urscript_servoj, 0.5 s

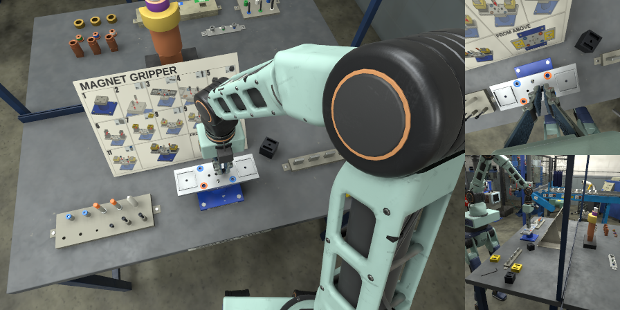R joints -1 27 28 118 -19 39 27, 409 175 123, 0 0 -100, 24 -97 0, 8. Torso joints 430. Base. Camera 87 145 824, 46 1 -89, 1 -100 0
servoj([-0.0239, 0.4643, 0.4822, 2.0667, -0.3314, 0.6865, 0.4781])
rq_move(241)
set_torso([0.430])
set_base([0.000, 0.000, 0.0000])

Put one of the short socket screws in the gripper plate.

servoj([-0.0303, 0.4757, 0.4749, 2.0690, -0.3402, 0.6737, 0.4842])
rq_move(254)
